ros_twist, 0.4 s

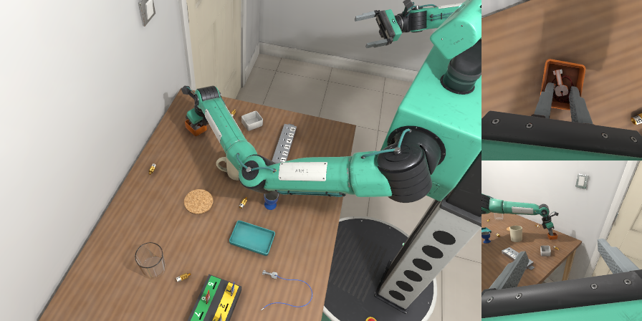R 405 -398 319, 69 72 -9, 70 -63 33, 110. L 818 102 35, 36 -10 -93, -28 -96 -1, 25. Base. Camera 89 936 1162, 34 -53 -78, -84 -54 0

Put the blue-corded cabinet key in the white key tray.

right_twist: {linear: {x: 0.000, y: 0.000, z: 0.000}, angular: {x: 0.00, y: 0.00, z: 0.00}}
right_gripper: {position: 0.110}
left_twist: {linear: {x: -0.030, y: 0.010, z: 0.144}, angular: {x: 0.01, y: 0.00, z: 0.00}}
left_gripper: {position: 0.042}
cmd_vel: {linear: {x: 0.000, y: 0.000}, angular: {z: 0.000}}
